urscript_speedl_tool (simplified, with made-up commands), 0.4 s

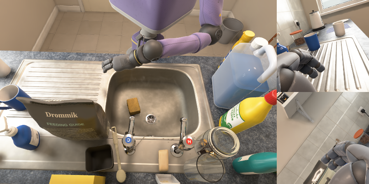R -255 235 667, 67 -5 -74, -73 8 -67, 83, tips 17 -11 104, 26 92 107, 7 92 107. L -92 516 432, -33 89 32, 90 19 40, 83, tips 17 10 104, 26 -90 106, 7 -90 106. Camera 1521, 2 86 51, 100 -2 0

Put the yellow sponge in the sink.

halt
